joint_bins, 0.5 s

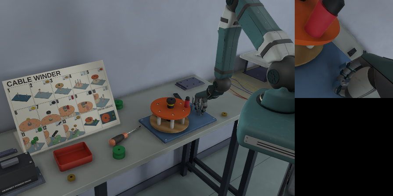R joints 39 52 131 -42 -9, 393 -255 38, -4 -8 -100, 85 -53 1, 8, tips 15 35 124, 24 60 125, 5 57 125. Torso joints 792. Base. Camera 41 937 787, 42 -76 -49, -86 -50 3

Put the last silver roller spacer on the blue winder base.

128 128 128 128 128 35 127 112 133 129 138 131 128 136 131 128 128 128 128
